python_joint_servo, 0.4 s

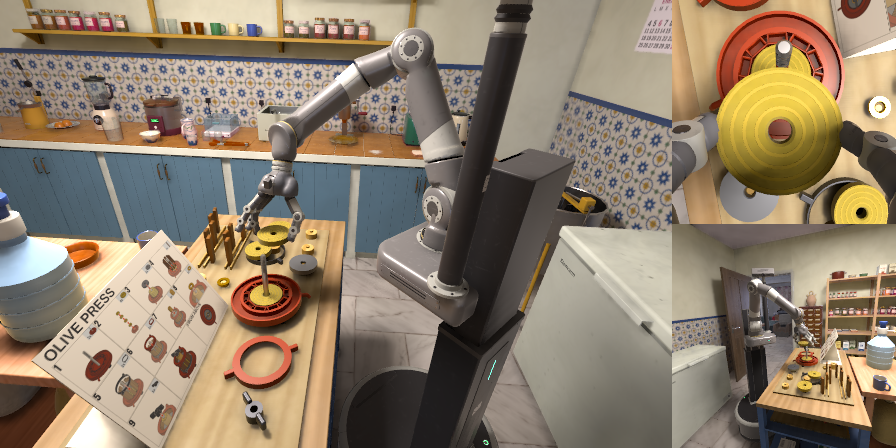R joints 13 27 49 113 -9 57 -21, 424 321 237, -23 35 -91, 83 56 1, 84, tips 0 -58 176, 30 95 176, 0 49 178, -30 94 176. Torso joints 808. Base. Camera -356 738 758, 66 -56 -49, -63 -77 3
arm.servo_j([0.231, 0.473, 0.859, 1.977, -0.159, 0.987, -0.361])
arm.gripper.move(0.084)
arm.move_thumb(0.000, -0.058, 0.176)
arm.move_index(0.030, 0.095, 0.176)
arm.move_middle(0.000, 0.049, 0.178)
arm.move_ring(-0.030, 0.094, 0.176)
torso.move(0.808)
base.move(0.000, 0.000, 0.000)

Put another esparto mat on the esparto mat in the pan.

arm.servo_j([0.113, 0.464, 0.877, 1.985, -0.124, 0.933, -0.244])
arm.gripper.move(0.069)
arm.move_thumb(0.000, -0.046, 0.175)
arm.move_index(0.030, 0.096, 0.176)
arm.move_middle(0.000, 0.033, 0.176)
